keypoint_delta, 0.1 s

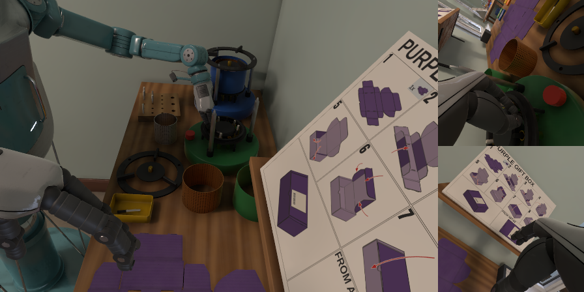R -113 265 161, 29 96 -3, 95 -29 -11, 96, tips 15 -12 123, 21 106 124, 4 106 125. L 26 593 833, 29 96 6, -20 0 98, 0, tips 15 -38 124, 16 -57 125, 6 -43 74. Base. Camera 710, 6 63 77, 100 -10 0

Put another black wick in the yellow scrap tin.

R500500500 L500498500499500505501500496t501494498i501506498m500500497 B500500500
